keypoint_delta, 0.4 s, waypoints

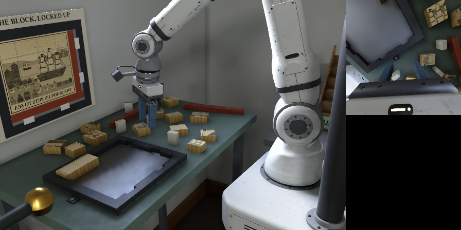R -89 376 919, -7 100 4, -48 -7 88, 55. Base. Camera 461, -1 37 93, 100 4 0

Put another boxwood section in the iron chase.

R572510571498496484530505498 B500500500
